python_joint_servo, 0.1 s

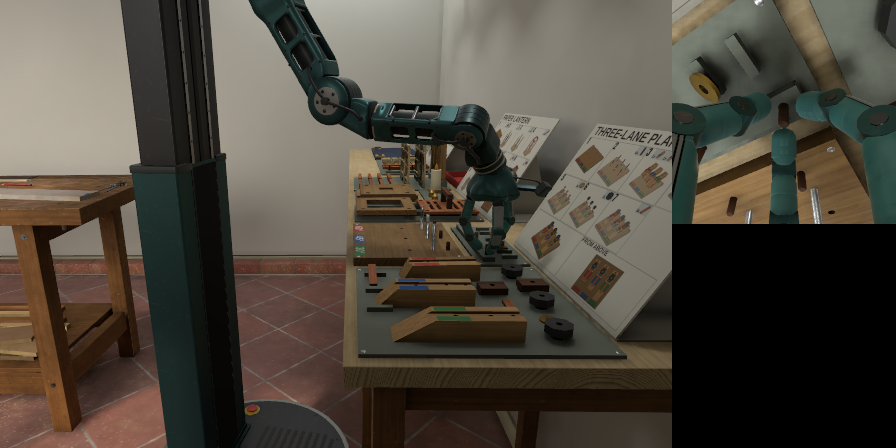R joints 11 24 63 34 -64 120, 556 -37 32, 0 0 -100, -76 -65 0, 21, tips 0 -19 152, 16 9 153, -16 10 152. Torso joints 841. Base. Camera 449 -965 321, -21 94 -26, 98 21 -1
arm.servo_j([0.194, 0.417, 1.101, 0.594, -1.115, 2.088])
arm.gripper.move(0.021)
arm.move_thumb(0.000, -0.019, 0.152)
arm.move_index(0.016, 0.009, 0.153)
arm.move_middle(-0.016, 0.010, 0.152)
torso.move(0.841)
base.move(0.000, 0.000, 0.000)

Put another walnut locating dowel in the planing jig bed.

arm.gripper.move(0.012)
arm.move_thumb(0.000, -0.015, 0.152)
arm.move_index(0.011, 0.007, 0.153)
arm.move_middle(-0.013, 0.008, 0.152)
